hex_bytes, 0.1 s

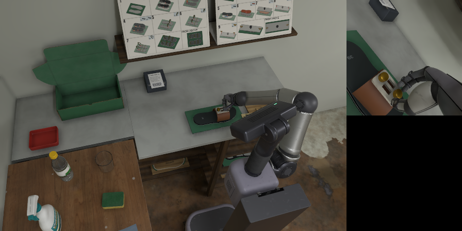R 309 1178 940, 1 100 0, -28 0 96, 22, tips 13 22 104, 20 57 105, 6 57 105, -8 34 55. Base. Camera 1274, 1 80 60, 100 -2 0

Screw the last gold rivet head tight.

7FB7FD7FE8047FF5E4BA8800800800800800800800800800800800800800800800
